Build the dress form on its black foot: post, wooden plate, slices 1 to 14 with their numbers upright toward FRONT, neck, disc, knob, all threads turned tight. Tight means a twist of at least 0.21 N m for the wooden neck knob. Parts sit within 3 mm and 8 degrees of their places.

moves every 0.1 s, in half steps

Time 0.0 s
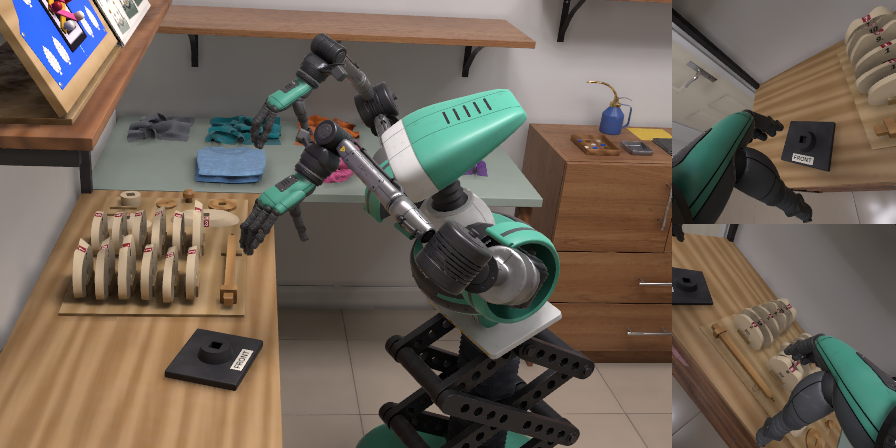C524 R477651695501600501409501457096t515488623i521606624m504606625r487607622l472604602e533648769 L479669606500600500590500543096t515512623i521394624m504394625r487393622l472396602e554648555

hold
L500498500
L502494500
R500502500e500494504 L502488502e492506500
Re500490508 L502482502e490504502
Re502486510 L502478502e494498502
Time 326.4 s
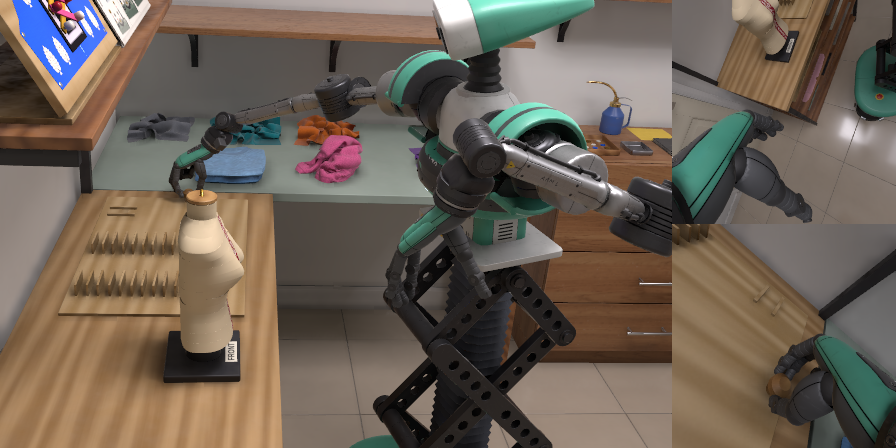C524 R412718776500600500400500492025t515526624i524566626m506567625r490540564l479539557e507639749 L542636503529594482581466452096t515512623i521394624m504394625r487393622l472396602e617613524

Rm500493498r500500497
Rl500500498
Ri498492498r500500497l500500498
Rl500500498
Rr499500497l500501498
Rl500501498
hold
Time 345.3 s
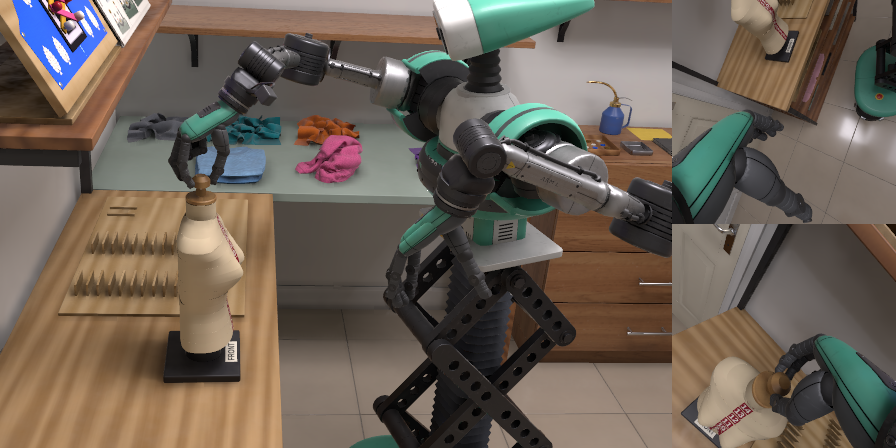C524 R446635591499600499403499475024t514528624i524567625m506567625r490541557l478542551e487601680 L542636503529594482581466452096t515512623i521394624m504394625r487393622l472396602e617613524

R500502498500604498500e539484401
R502502498500604498500r499502499
R502502500500584498500t502511498i499494499m500496499r500501500
R504502500500546500500t499500500i500499500m500499500r500499500
Rt500499500i500501500m500501500
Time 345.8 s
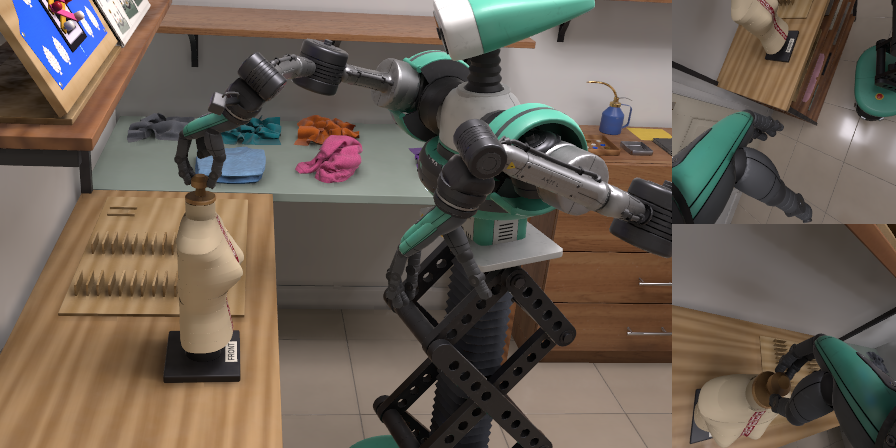C524 R446635590499600500411499546026t515527624i523568625m506567625r490542556l478542551e496600660 L542636502529594482581466452096t515512623i521394624m504394625r487393622l472396602e617613524

Rt500499500i500502500m500502500
R500502502500500498500t501499500i500503500m500503500
Rt500498500i500503500m500503500
Rt500496500i500503500m500503500
Rt500497500
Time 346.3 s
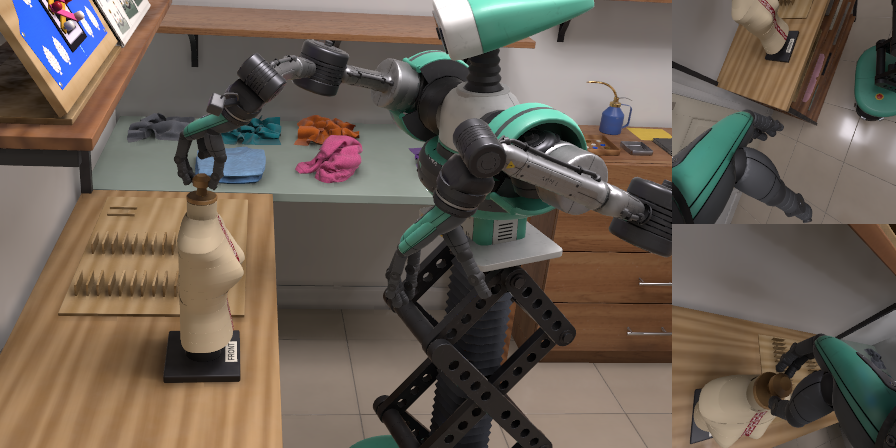C524 R446635591499600500411499546033t514524624i524572626m506571625r490541556l478542551e496600659 L542636503529594482581466452096t515512623i521394624m504394625r487393622l472396602e617613524

Rr500500502l500499501
Rt500498500r500500504
R500500500500478500500r499501505l501498505
R498498500500440500500m500501500r500499506l500499504
R498498502500410500500t501499500l500499503e455494595
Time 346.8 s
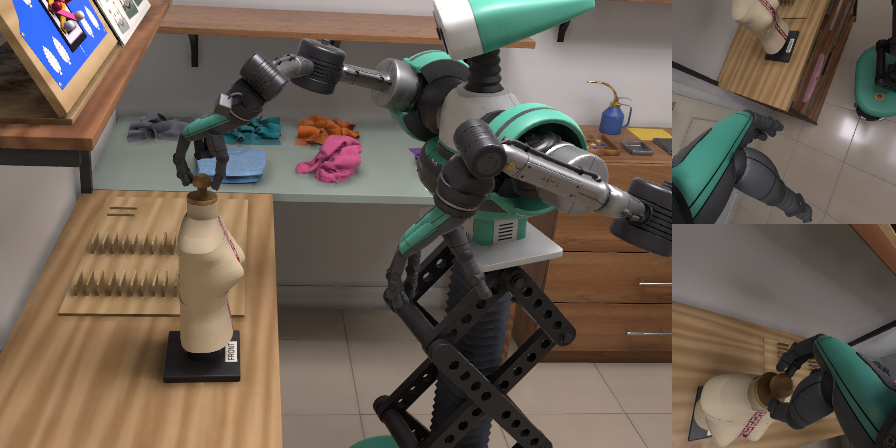C524 R447635590499600500405499531037t514521624i524573626m506573625r490541562l478540555e493600665 L542636502529594483581466452096t515512623i521394624m504394625r487393622l472396602e617613524

R500498504500400500500r500499503l500500502
R502498504500396500500r500500502
R502498500500396500500r500500502l501500502
R500498500500396502500
R500500500500396502500l500500502e485530552
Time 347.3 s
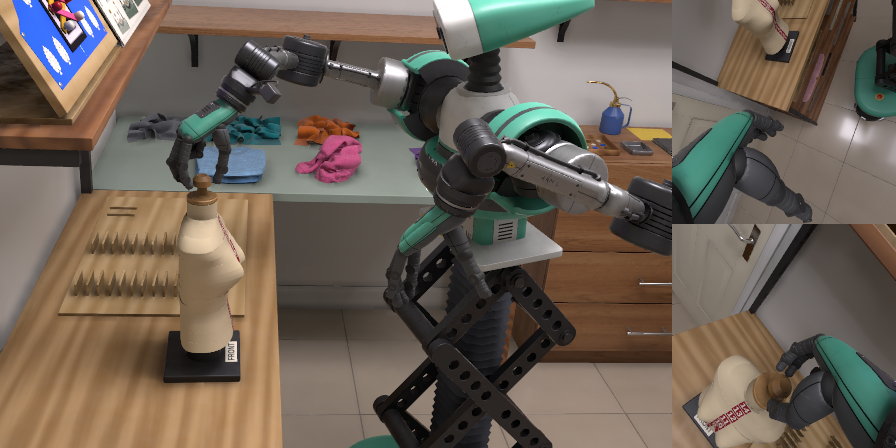C524 R447635591499600500415500447038t515520624i524573626m506573625r490540566l479539558e485604686 L542636503529594482581466452096t515512623i521394624m504394625r487393622l472396602e617613524

R498500500500396500500
R498498500500396500500
R498500500500396500500i500499500
R500500500500396500500t500507499i500496499m500497499r500500499l501500500
R500500500500418500500t500501500i500497500m500498500r499500500
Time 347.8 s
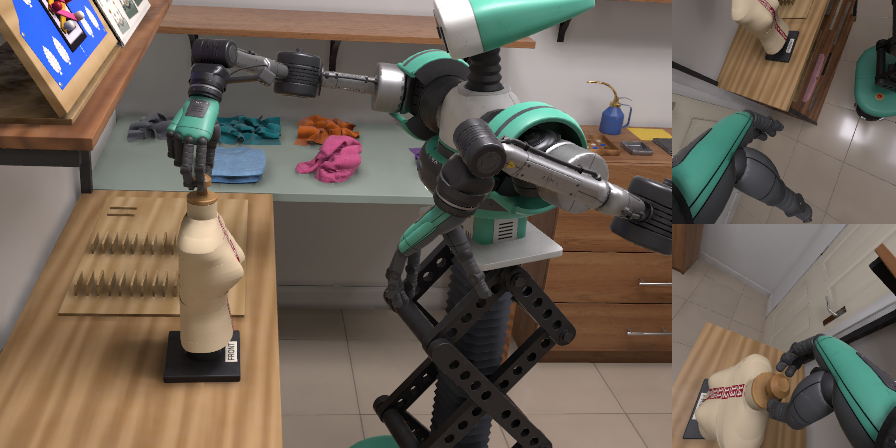C524 R446635591499600500488500401036t515521624i524572625m506573625r490540566l478539559e484612685 L542636503529594482581466452096t515512623i521394624m504394625r487393622l472396602e617613524

R502500500498456500500t500504500i500497500m500498500
Rt501512498i499493499m500494499r500501498l500500498
R500500502500498500500t502522494i499489497m500490497r500500497
Rl501500497
Rt502520494i499488497m499491497r500500497
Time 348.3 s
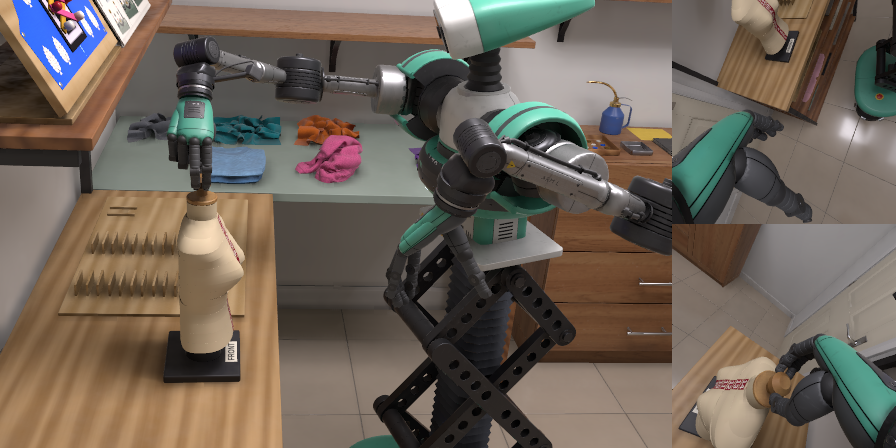C524 R446635591500600500508500400025t516528623i524568625m506568624r490540563l479540557e484612681 L542636503529594482581466452096t515512623i521394624m504394625r487393622l472396602e617613524

R500498498500522500500t502521494i498487497m499490497r500500497l501501498
R500498500500560500500l500500498e493488544
R502498502500590500500t502522493i498487496m500490497r500500497l500500498
R502500502498600500500
R502500500498602500500r500501497l500501498
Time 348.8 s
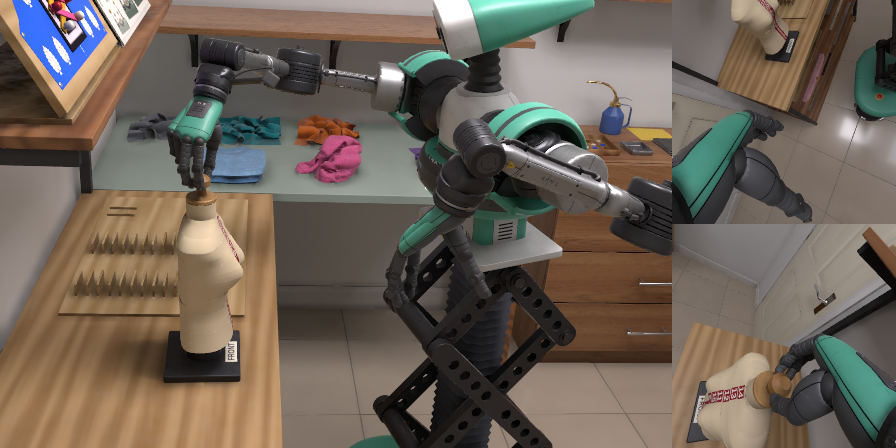C524 R446635591499600500458500409024t515528624i524567625m506567624r490540559l479540554e483609689 L542636503529594482581466452096t515512623i521394624m504394625r487393622l472396602e617613524

R500500498498604500500
R500500496500604498500e514458466
R500500496500604498500r500501499l500501498
R500500498500604498500
R500500500498606500500
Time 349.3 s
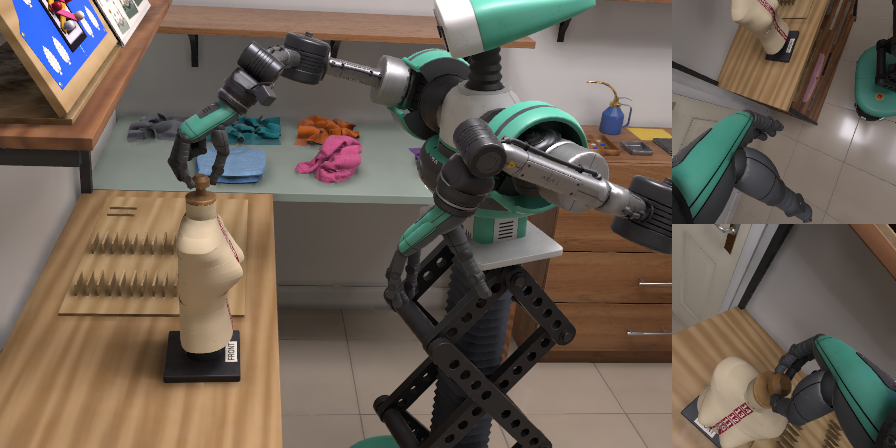C524 R446635591500600500403500475024t514528624i524567625m506567624r490541557l478541551e487601680 L542636503529594482581466452096t515512623i521394624m504394625r487393622l472396602e617612524

R500500500500606500500t504523493r500501499e539486401
R502502500500604500500
R502502500500582498500
R504500500500546498500
hold
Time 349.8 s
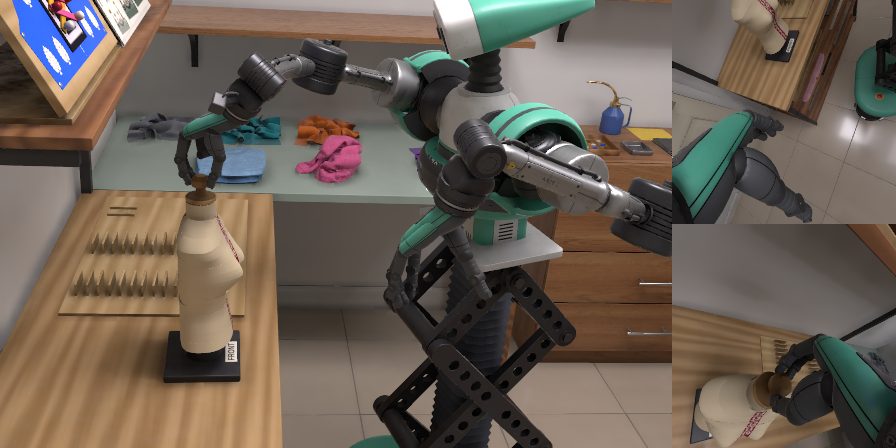C524 R446635591499600499411500546024t514528624i524567625m506567624r490542556l478542551e496599660 L542636502529594482581466452096t515512623i521394624m504394625r487393622l472396602e617613524

Rt504522493i498488497r499501500
hold
hold
Rt504521493m500491497
Rt502511498i499494499m500495499
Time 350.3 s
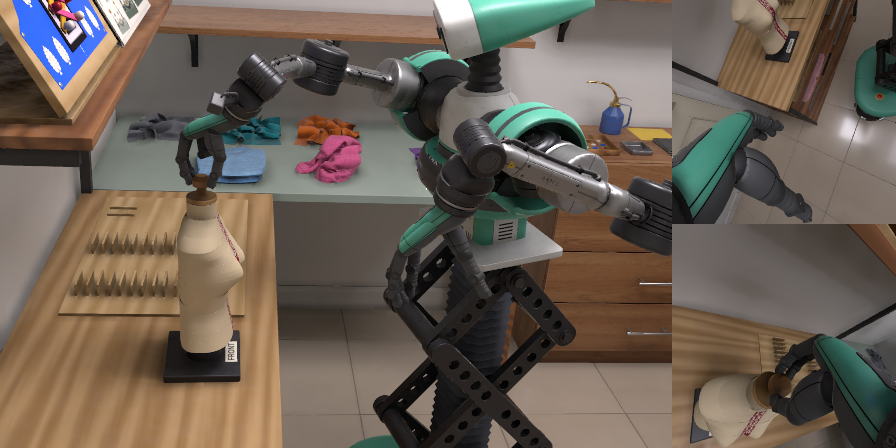C524 R447635591499600500411500546024t515528624i523567625m506567624r489543556l478542551e496600660 L542636503529594482581466452096t515512623i521394624m504394625r487393622l472396602e617613524

Rt499500500i501500500m500499500
Rt500499500i500501500m500501500
Rt500499500i500502500m500502500
Rt500499500i499502500m500503500
Rt500498500i500503500m500503500
Rt500496500i500503500m500504500
Rt500497500m500501500
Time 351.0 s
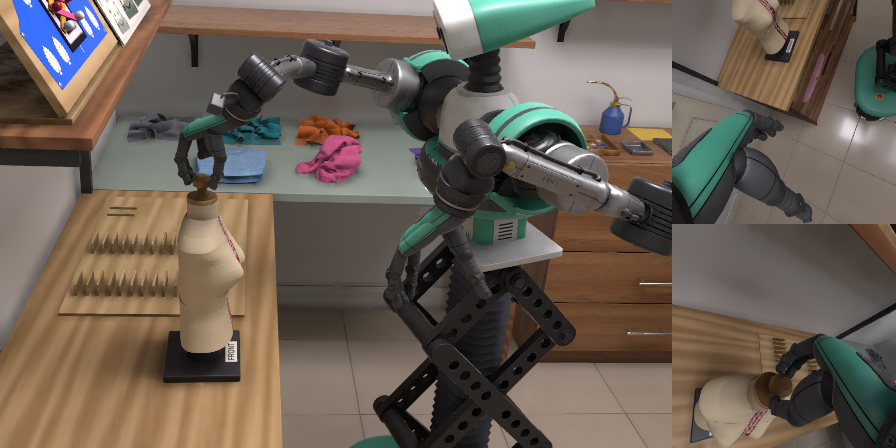C524 R447635591499600500411500546033t515524624i523571626m506572625r489543556l478542551e496600660 L542636503529594482581466452096t515512623i521394624m504394625r487393622l472396602e617613524

Rt500497500i500502500m500501500r501498503l500499504
Rr500499503l500499503
R500500500500480500500r500498507l501498505
R498500500500442500500r500499505l500500503e469488562
R498498502500410500500r500500504l500501503
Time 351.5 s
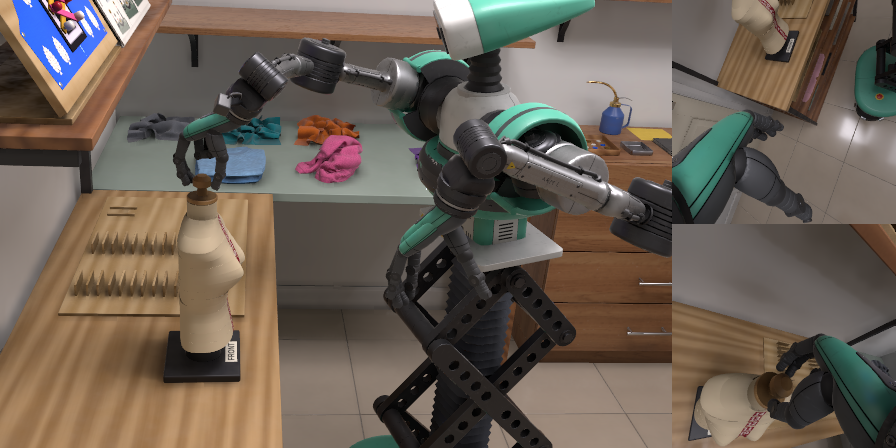C524 R446635590500600500405500531037t514521624i523573626m506573625r490541563l478540556e493599665 L542636502529594483581466452096t515512623i521394624m504394625r487393622l472396602e617613524

R500496504500398502500m500501501r500500502l500500502
R502498502500396502500r500500502
R502498500500396500500
R500498500502396500500r500500502l501500501e479528566
R500498500500396500500
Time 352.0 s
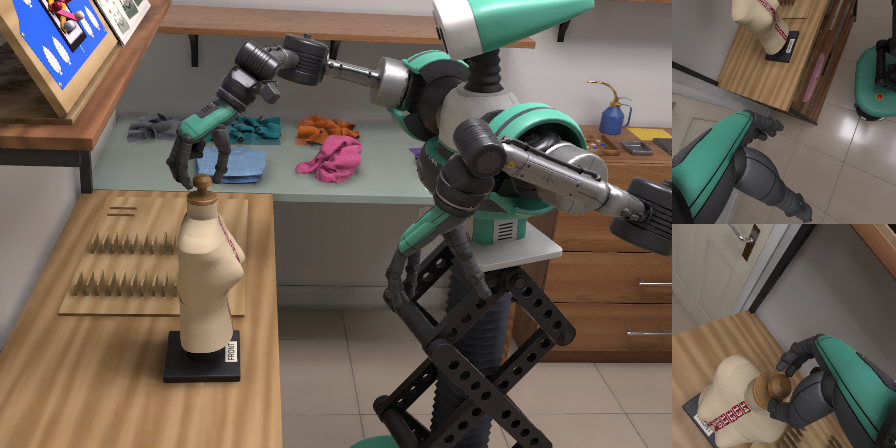C524 R447635591500600501415500447038t514521624i523573626m506574626r490541565l478540558e485603686 L542636503529594482581466452096t515512623i521394624m504394625r487393622l472396602e617613524

R500500500500396500500
R498498500498396500500l500499501
R498500500500396500500t501502500i500498500m500498500
R498500500500396500500t501510498i500494499m500494498r500500498l500500499
R500500498500416500500t501503500i500498500m500498500r500500499l501500500e509510452
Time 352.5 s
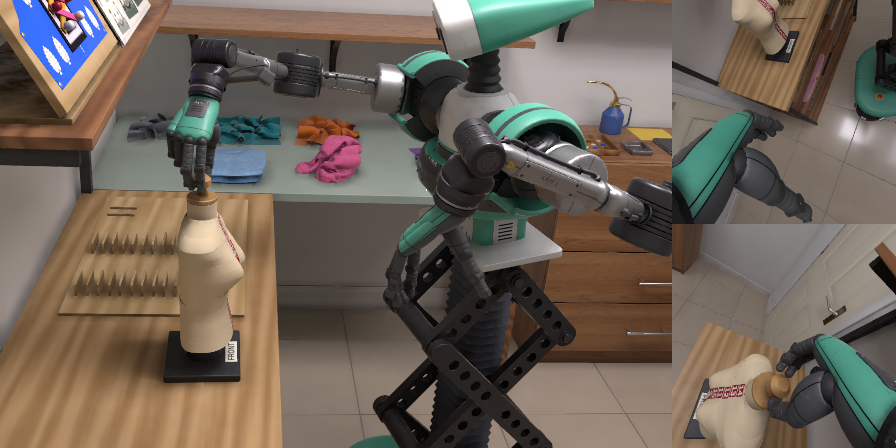C524 R446635591500600501487501401033t515523624i523571625m506571625r490541566l478539559e484612685 L542636503529594482581466452096t515512623i521394624m504394625r487393622l472396602e617613524

R502500498498454500500t501510498i500495499m500495498r500500498l501500499
Rt500497501i500501500m500501501r500500501l500500501
Rl500500501
Rt500502500i500498500m500499500r500500501
R498500502t501514497i499492499m500493498r500500497l500500498
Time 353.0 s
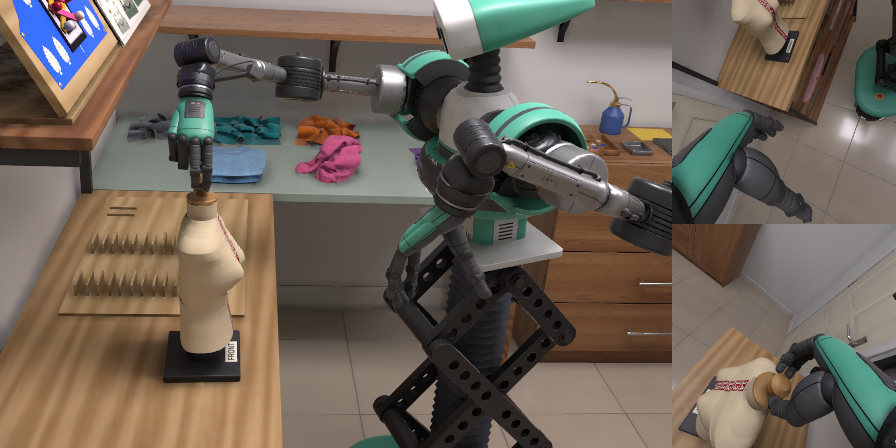C524 R447635591500600500508500400031t515524624i524570625m506570625r490541566l479539559e484612681 L542636503529594482581466452096t515512623i521394624m504394625r487393622l472396602e617613524

Rt502524493i499488497m500489496l501500497
Rt502523492i499488497m500489496
R500500500500522500500t502523492i499487496m499488496r500500497l501501498
R500498500500558500500l501500498
R502498502500590500500r500500497l500500498
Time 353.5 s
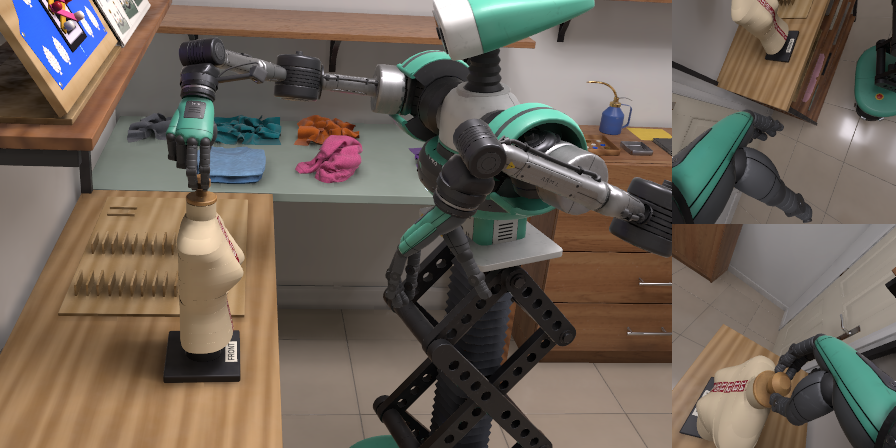C524 R446635591500600500491500400024t515528624i525567625m506567625r490540562l479540556e484611685 L542636503529594482581466452096t515512623i521394624m504394625r487393622l472396602e617613524

R502498500498602500500m500489496r500500497l500500498e501464542
R502498500498604500500
R500498498498602500500t503522493i497488497r500501497l500501498
R500500498498604500500
R500500498498604498500
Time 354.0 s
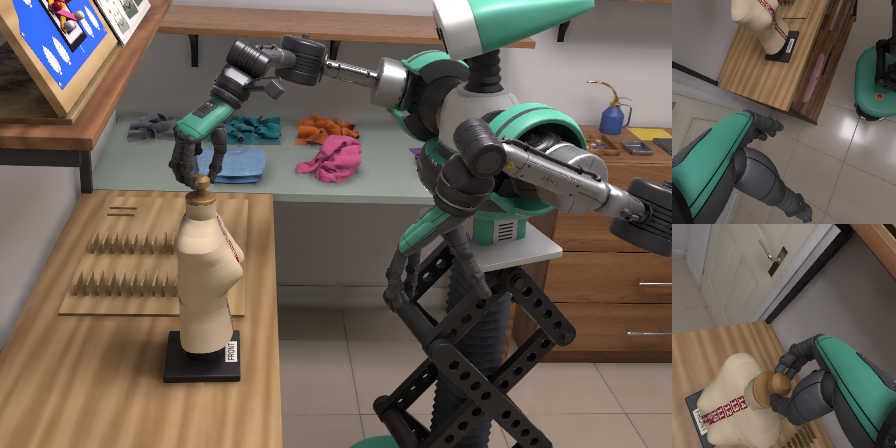C524 R446635591499600500418499443024t515528624i524567625m506567625r490541558l479541552e485603687 L542636503529594482581466452096t515512623i521394624m504394625r487393622l472396602e617613524

R502500498500604498500t503520494i498489497m500491497r500501498l500501499e525468428
R500500498500604498500t503519494l500501499
R500500498500606500500i499490497l500501499
R500502500500606498500t503518494r499501499
R502502500500584498500t501509498i499495499m500496499r500501500
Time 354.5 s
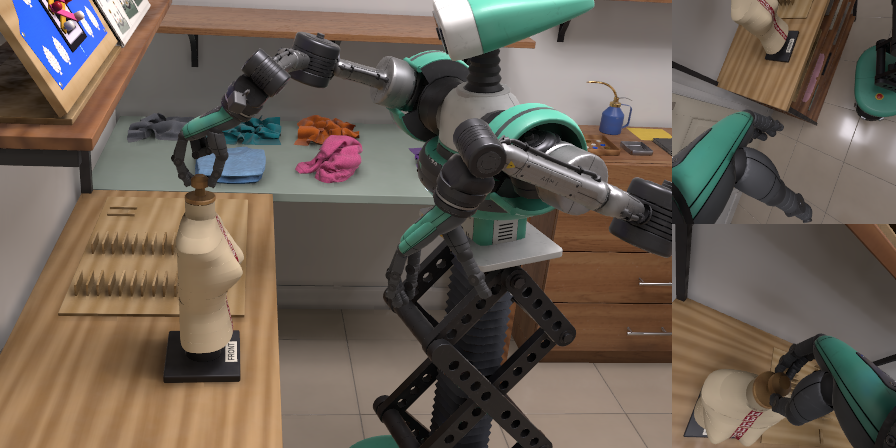C524 R446635591499600499404499528024t515528624i524567625m506567625r490542556l478542551e493598666 L542636503529594482581466452096t515512623i521394624m504394625r487393622l472396602e617613524

R504500500502546498500t499500500i499500500m500499500r500500501
Rt500499500i499501500m500501500r500499500
Rt501499500i500502500m500502500
Rt501499500i500503500m500503500
Rt501498500i500503500m500503500
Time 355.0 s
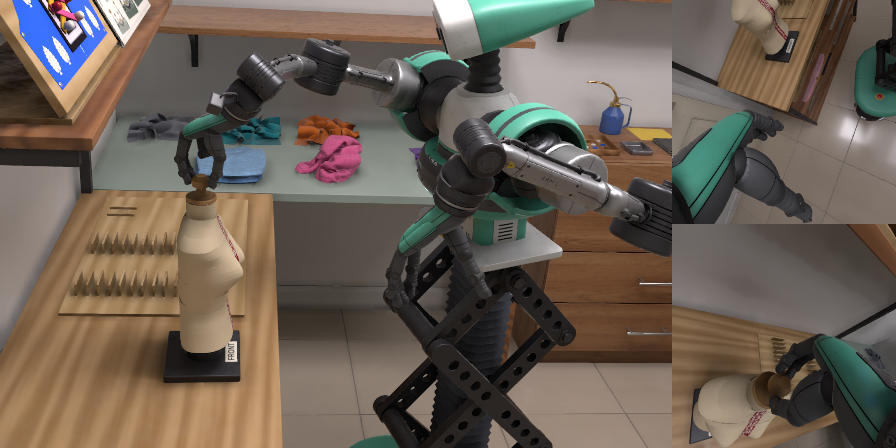C524 R446635591499600500412499547029t514525624i524570625m506570625r490542556l478542551e496599659 L542636503529594482581466452096t515512623i521394624m504394625r487393622l472396602e617613524

Rt500495500i500504500m500504500r500499502l500500502
Ri500502500m500502500r500499506l501498505
Rt500497500m501501500r500499505l500499503
Rl501498505
R500500502500478500500r500500502l500499504e486492530
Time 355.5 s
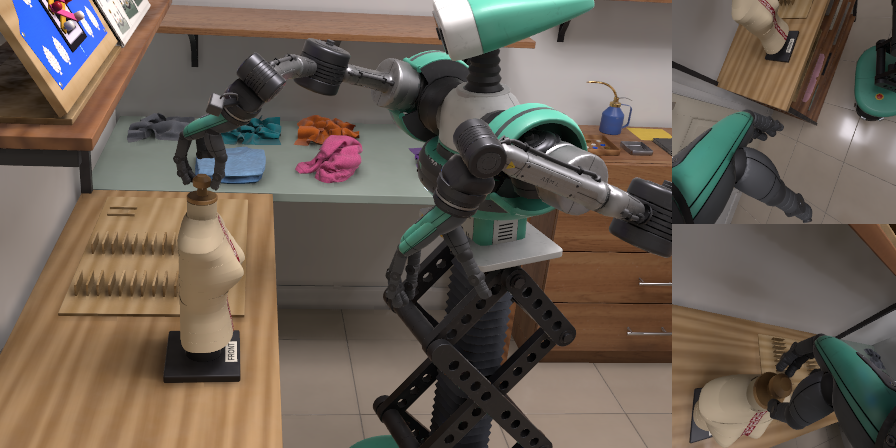C524 R446635591500600500411500547037t515521624i524573625m506573625r490540561l478540555e496599659 L542636503529594482581466452096t515512623i521394624m504394625r487393622l472396602e617613524

R500500500500440500500r500500502
R498498502500410500500r500500502
R500498504500400500500r500500502l501500501e457506601
R500498504500398500500r500500502
R500498500500396500500r500500502e473520582
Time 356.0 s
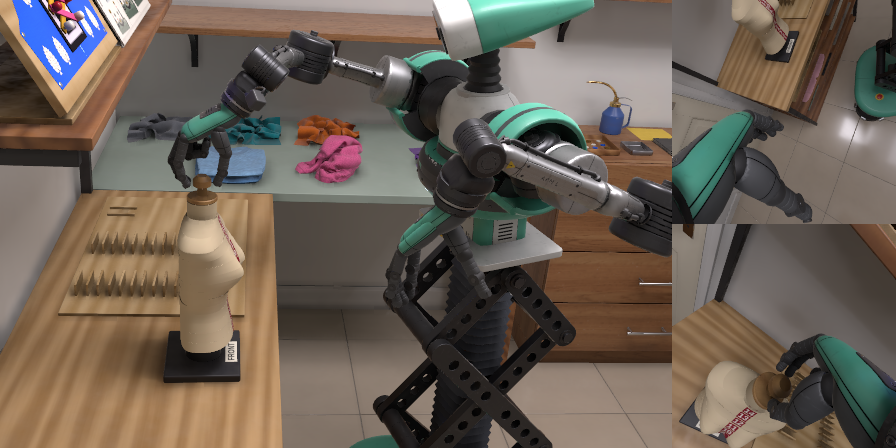C524 R447635591500600501402500480037t515521624i524573625m507573625r490540564l479539559e488599679 L542636503529594482581466452096t515512623i521394624m504394625r487393622l472396602e617613524

R500498498500396500500
R500498500498396500500
R500500502498396500500
R498498502500396500500
R496498500500396500500t501501500e498530482
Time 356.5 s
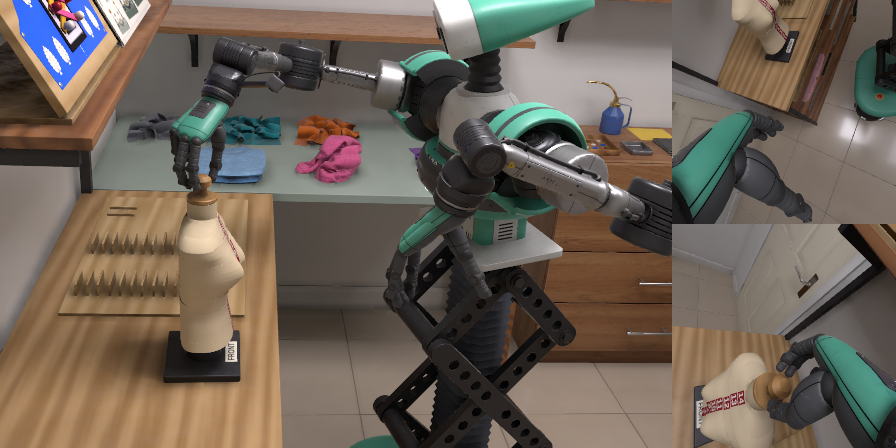C524 R447635591499600501454500411037t515521624i524573625m507573625r490540566l479539559e484608689 L542636503529594482581466452096t515512623i521394624m504394625r487393622l472396602e617613524

R498500500500396500500t501507499i500497499m500497499r500500499l500500499
R500500498498418500500t500502500i500498500m500498500r500500501l500500501
R502500500498456500500t500505500i500497500m500498500r499500500l500499500
R500498500500486502500t501513497i499494499m499494499r500501498l500500498
Rt500501500i500499500m500499500r500501500l500500499
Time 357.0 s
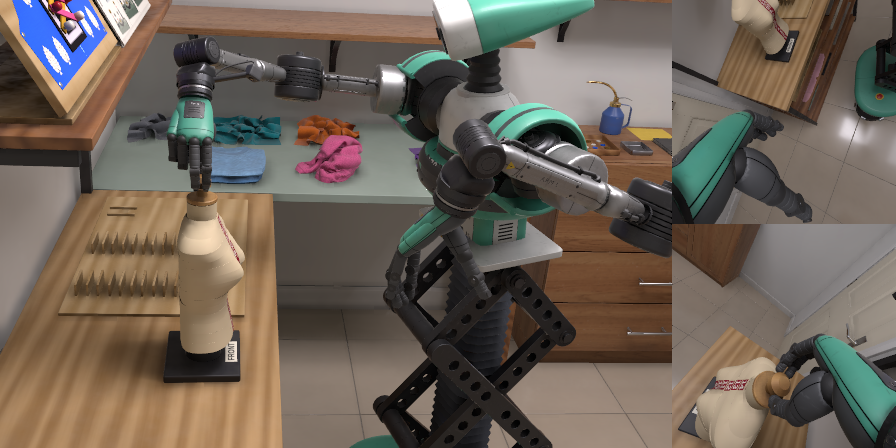C524 R446635591500600500508500400028t515527624i523570625m506570625r490540565l479539559e484611682 L542636503529594482581466452096t515512623i521394624m504394625r487393622l472396602e617613524

Rt500506498i500496499m500497499r500500499l500500499
Rt501514496i499492498m500493498r500500497l500501498
R500500500t502520494i499490498m500491497r500500497l501501497
Ri499490498r500500497
R500498502500522500500t502520494i499489497m500490497r500500497l501501498
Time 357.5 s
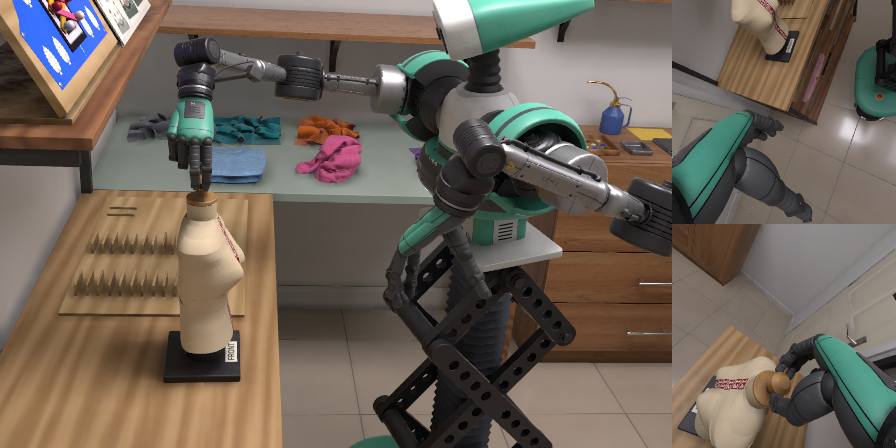C524 R446635591499600500508500400025t516528623i524568625m506568624r490541562l479540556e484611682 L542636503529594482581466452096t515512623i521394624m504394625r487393622l472396602e617613524

R500498502500560500500t502521494i498488497l500500498
R500498502498590500500i498488497m499489497r500500497l500500498e495478554
R502500500498600500500t502523493r500501497l500500498
R502500500498602498500m499489496l500501498
R502500498498604498500t503523492l500501498
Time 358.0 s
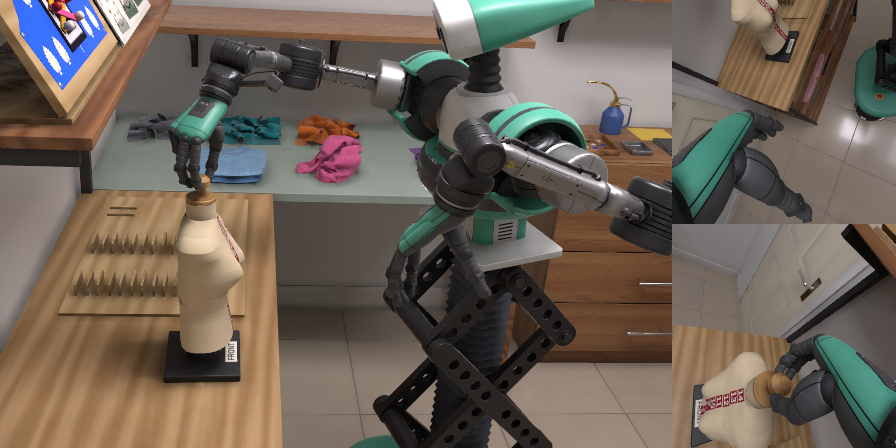C524 R446635591499600500443500418024t514528624i524568625m506568625r490541558l479541552e484606690 L542636503529594482581466452096t515512623i521394624m504394625r487393622l472396602e617613524

R500500496498604498500r500501499e516456466
R500500496498604500500
R500500498500604500500
R500500500500604498500r499501499
R500502500500606498500e539488403
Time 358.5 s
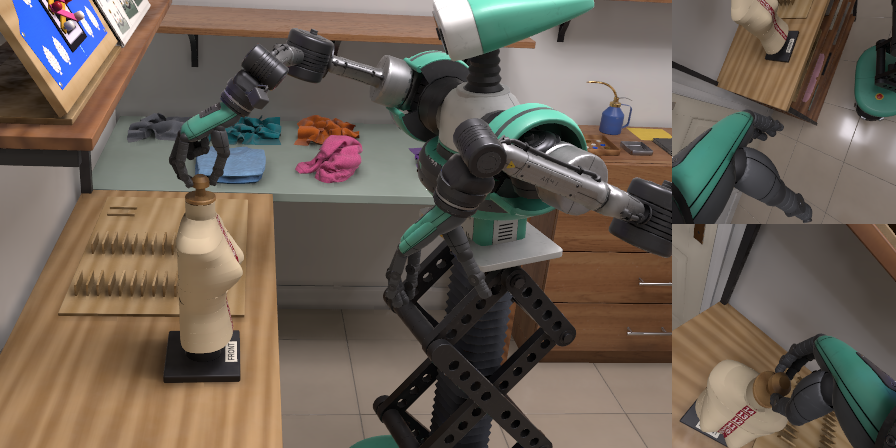C524 R446635591499600500400499492024t514529624i524568625m506568625r490542557l478541551e489598676 L542636503529594482581466452096t515512623i521394624m504394625r487393622l472396602e617613524

R500502500500606498500t504522493
R504502500500584500500
R504502500500544500500
Rt503521493
R500502502500502498500
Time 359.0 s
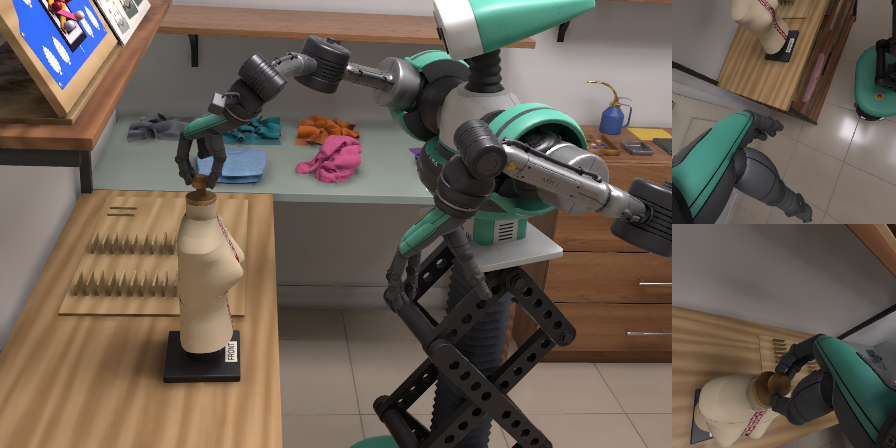C524 R447635591499600500411499546024t515528624i524568625m506568625r490543556l478541551e496598660 L542636503529594482581466452096t515512623i521394624m504394625r487393622l472396602e617613524

hold
hold
Rt502515496i499492498m500493498
Rt501505499i500497500m500497500
Rt500499500i500501500m500501500
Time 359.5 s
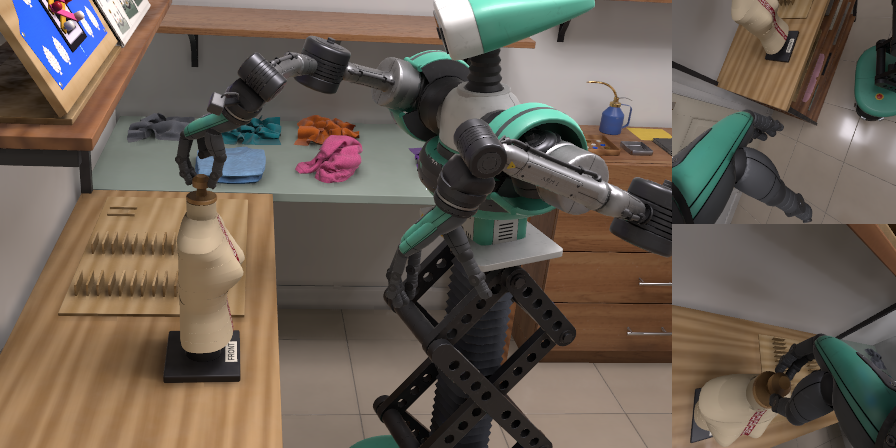C524 R447635591499600500411500546026t515527624i524568625m506568625r490543556l478541551e496598660 L542636503529594482581466452096t515512623i521394624m504394625r487393622l472396602e617613524

Rt500499500i500501500m500501500
Rt500499500i500502500m500502500
Rt500498500i500503500m500502500
Rt500496500i500504500m500504500
Ri500502500
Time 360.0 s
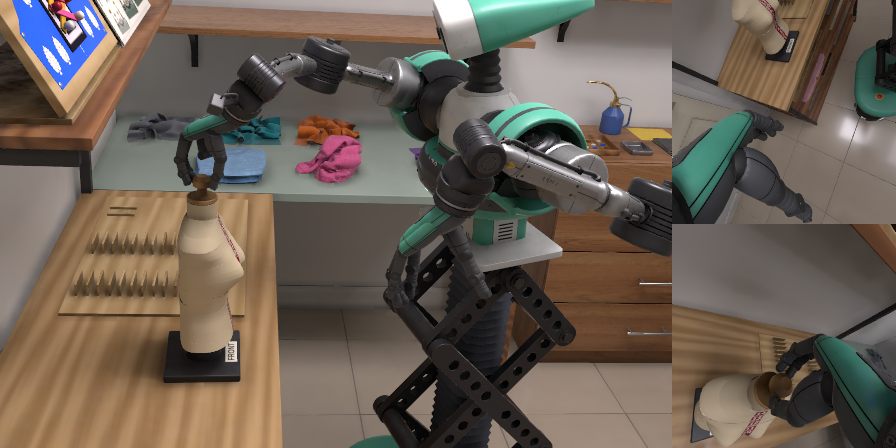C524 R447635591499600500411500546034t515523624i524572625m506572625r490543556l478541551e496598660 L542636503529594482581466452096t515512623i521394624m504394625r487393622l472396602e617613524

Rt500497500m500501500r500499502l500499502
Rt500498500m501500500r500499504l501497503
R500498500500494500500i500501500l501498505
R498498500500460500500m500501500r500499506
R498498500502424502500e461492581
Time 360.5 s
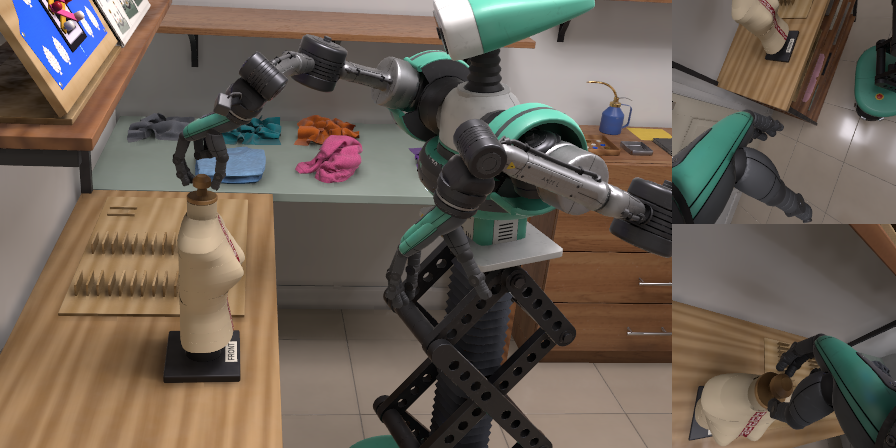C524 R446635590499600500405500531037t514521624i524573625m506573625r490541562l479539556e495598662 L542636502529594483581466452096t515512623i521394624m504394625r487393622l472396602e617613524

R500498504502402502500r500499504l500500502
R502498504500398500500r500500502
R502498502500396500500r500500502l500500502e469516592
R500500500500396500500
R500498500500396500500l501500502
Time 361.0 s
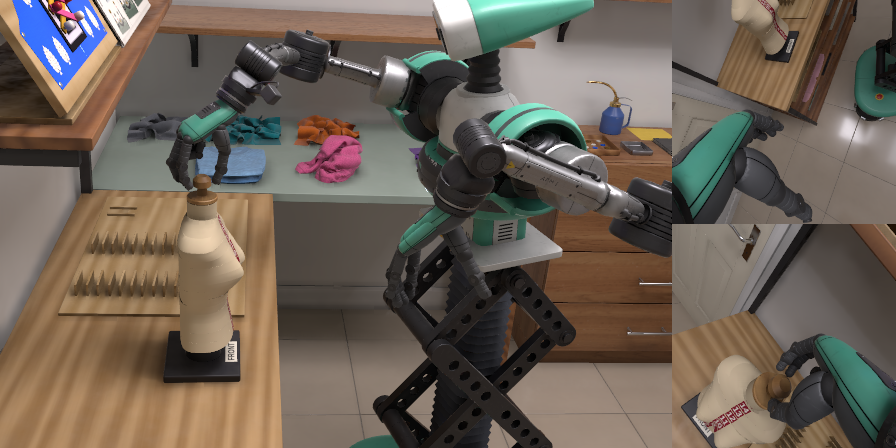C524 R446635591499600500415499447037t514521624i524573625m506573625r490541566l478539559e486600685 L542636503529594482581466452096t515512623i521394624m504394625r487393622l472396602e617614524

R500498500500396500500
R500498500500396500500
R498500500500396500500e494534494
R498500500500396500500
R500500500500404500500t501502500i500497500m500498500
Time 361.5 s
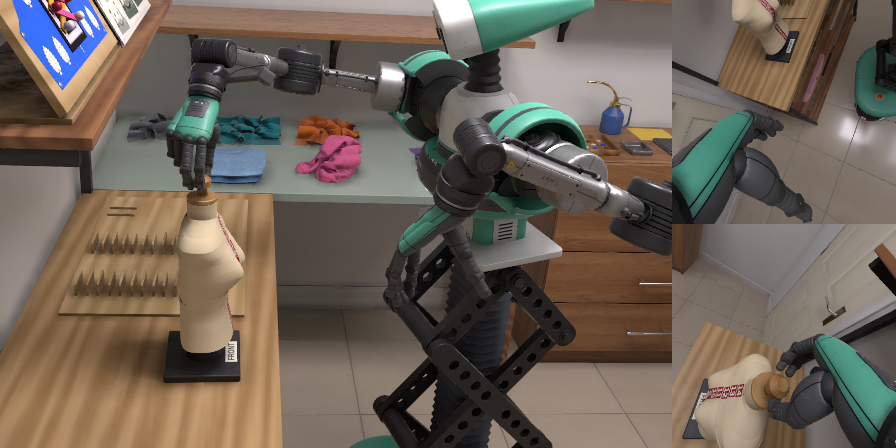C524 R446635591499600500488500401037t514521624i524573625m506573625r490541566l479539560e484609687 L542636503529594482581466452096t515512623i521394624m504394625r487393622l472396602e617613524

R502502500500436500500t501503500i500498500m500499500
R502502500500472500500t501511498i499495499m500495499r500500498l500501498
Rt500501500i500499500m501500500r500499500l500501500
Rt500508498i500495499m500496499r500500499l500500499
Rt501514496i499492498m500493498r500500497l500500498
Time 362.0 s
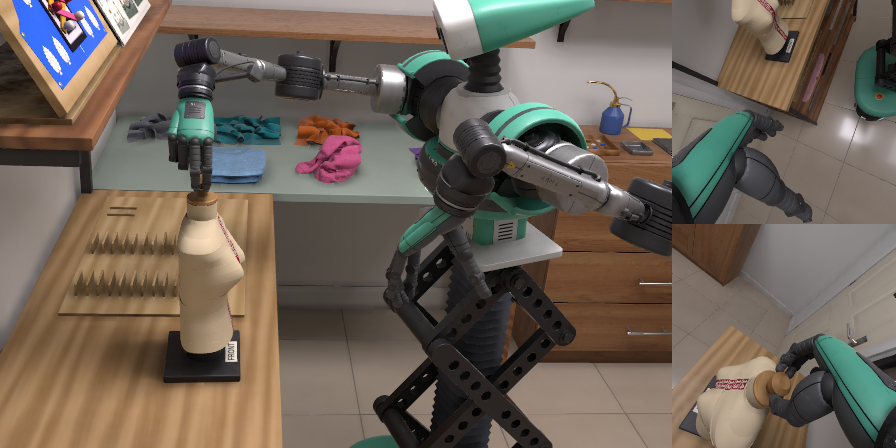C524 R447635591499600500508500400027t515527623i524569625m506570624r490540565l479539559e484611682 L542636503529594482581466452096t515512623i521394624m504394625r487393622l472396602e617613524

Rt502522493i499489497m499490496
R500500500500506500500t502520494m500491497r500500497l501501497
R500498500500540500500t502520494i499488497m500490497r500500497
R500498500500576500500t502520494l501501498
R500498502498598500500t503521493i498487497m500489497r500500497l500500498e499466550
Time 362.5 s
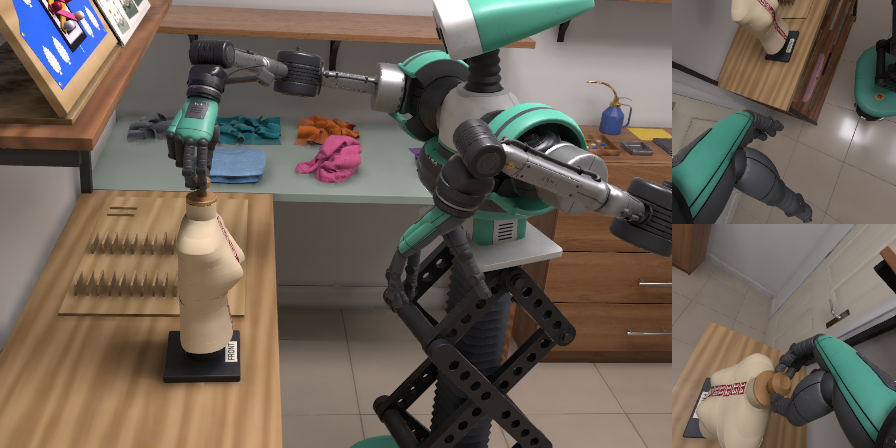C524 R446635591499600501474501403024t514528623i524568625m506568624r490540560l479541555e484610687 L542636503529594482581466452096t515512623i521394624m504394625r487393622l472396602e617613524

R502498500498602500500i498488497l500500498
R502500500498604500500t504522493r500501497l500500498
R502500498498604500500
R500500498498604500500l500501498
R500500498498604498500e521466434
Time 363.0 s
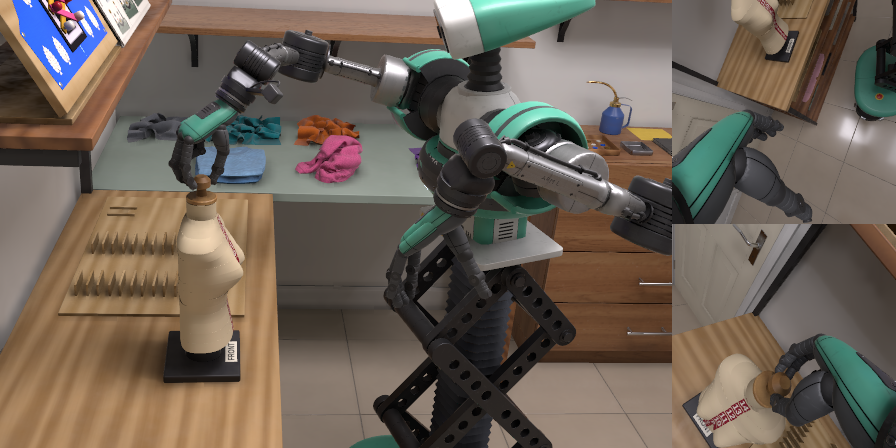C524 R447635591499600500409499458024t514528623i524567625m507568625r490541557l478541552e486601686 L542636503529594482581466452096t515512623i521394624m504394625r487393622l472396602e617613524

R498500498498604498500r500501499
R500500498500604498500
R500502498500606498500
R502502500500600500500t503517495i498491498m499492497r500501499
R502502500500566500500t501506498i499497499m500497499r499500500e539500427
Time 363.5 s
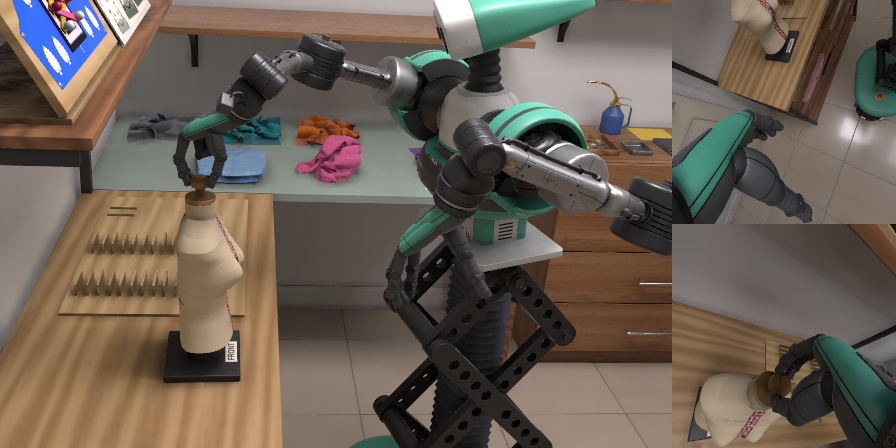C524 R446635591499600499409499542025t514528623i524568625m506568624r490542556l478541551e494598664 L542636503529594482581466452096t515512623i521394624m504394625r487393622l472396602e617613524

Rt500499500i500501500m500501500r500499500
Rt500499500
Rt500499500i500502500m500502500
Rt500498500i500502500m500502500
R502500500t500497500i500503500m500504500
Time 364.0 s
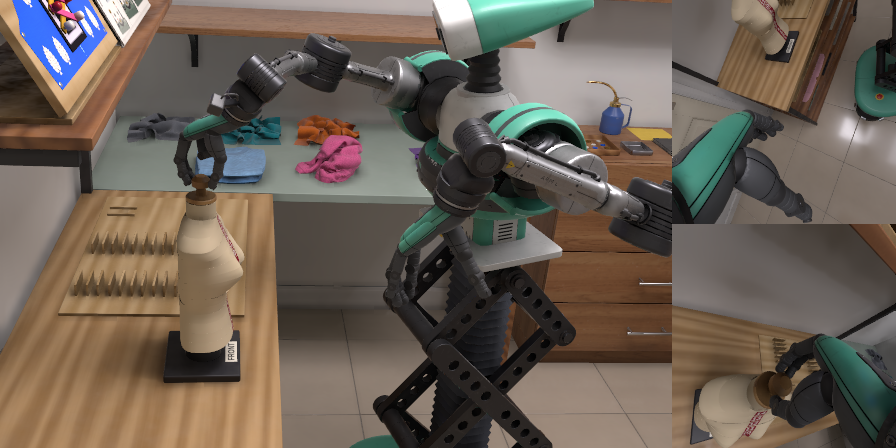C524 R446635591499600499411499546031t514525623i524570625m507571625r490541556l478541551e496597660 L542636503529594482581466452096t515512623i521394624m504394625r487393622l472396602e617613524

Ri500502500m500502500
R502498500500494500500
R500498502502462500500t501498500r500500503l500499501
R498498502502424500500i500501500r500499503l501498505
R498498504500402500500t501498501m500501501r500499507l500499504
